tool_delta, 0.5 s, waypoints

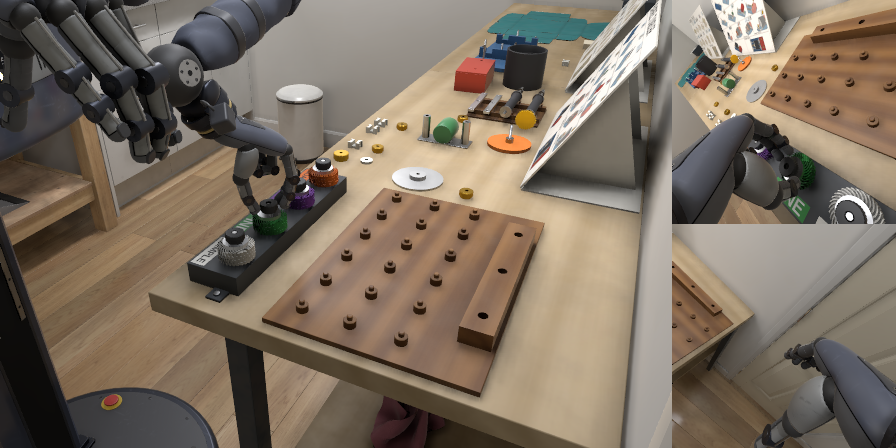R -169 140 369, 0 100 0, 96 0 -27, 96, tips 15 -12 123, 21 106 124, 4 106 125, -13 107 122, -28 104 102. L -99 394 723, 0 100 0, -85 0 -53, 28, tips 15 -26 124, 24 -68 126, 6 -68 126, -10 -40 66, -21 -39 59. Base. Camera 472, 0 51 86, 100 1 0

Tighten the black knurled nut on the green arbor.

R500500500500500500500 L500499500499500546475t502475493i498516496m500515495r500500498l500500498 B500500500
